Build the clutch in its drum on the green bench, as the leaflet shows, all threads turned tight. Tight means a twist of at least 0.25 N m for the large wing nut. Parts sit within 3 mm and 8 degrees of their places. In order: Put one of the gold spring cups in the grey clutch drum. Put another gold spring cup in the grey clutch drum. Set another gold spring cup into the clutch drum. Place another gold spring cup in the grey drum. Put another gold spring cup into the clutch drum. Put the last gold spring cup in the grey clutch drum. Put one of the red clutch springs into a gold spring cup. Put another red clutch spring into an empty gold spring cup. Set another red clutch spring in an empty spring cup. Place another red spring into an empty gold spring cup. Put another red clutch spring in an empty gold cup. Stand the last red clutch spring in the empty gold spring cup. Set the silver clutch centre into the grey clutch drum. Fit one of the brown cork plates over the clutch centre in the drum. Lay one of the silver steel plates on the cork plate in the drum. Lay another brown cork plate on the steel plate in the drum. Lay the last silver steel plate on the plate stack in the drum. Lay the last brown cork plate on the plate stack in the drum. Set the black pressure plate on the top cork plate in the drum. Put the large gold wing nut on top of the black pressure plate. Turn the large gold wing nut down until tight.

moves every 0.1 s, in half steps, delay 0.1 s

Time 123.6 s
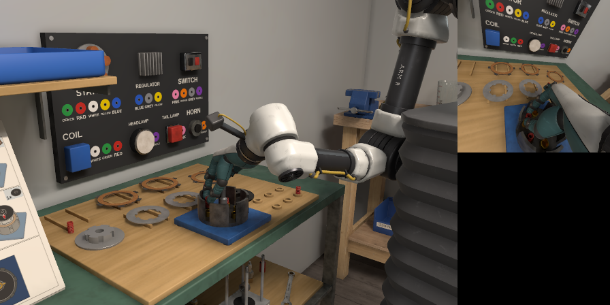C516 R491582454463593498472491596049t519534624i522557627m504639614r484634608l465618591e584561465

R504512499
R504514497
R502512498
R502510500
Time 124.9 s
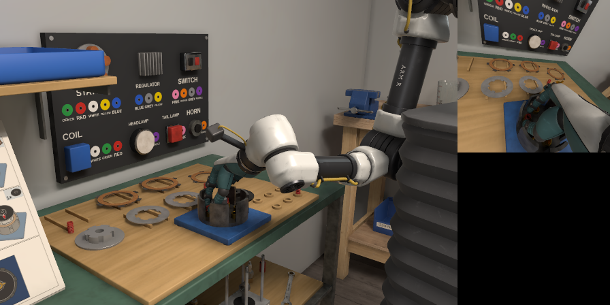C516 R491586454463593499473490596058t520526624i522560628m504639614r484634608l465618591e586561465

Rt499506500i499504500
Rt499504500i500504500
Rt500502500i500504500
hold
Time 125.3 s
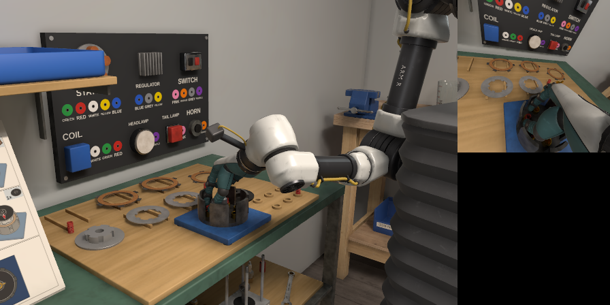C516 R491586454463593499473490596056t519531624i521565627m504639614r484634608l465618591e586561465

Ri500501499
hold
Ri500498499
Ri500500499
Ri500497499
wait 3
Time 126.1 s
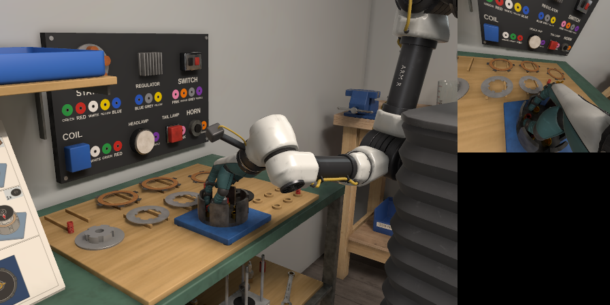C516 R491586454463593499473490596055t520531624i521564625m504639614r484634608l465618591e586561465

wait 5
R502480498
R502460498
R500440498
R502432500
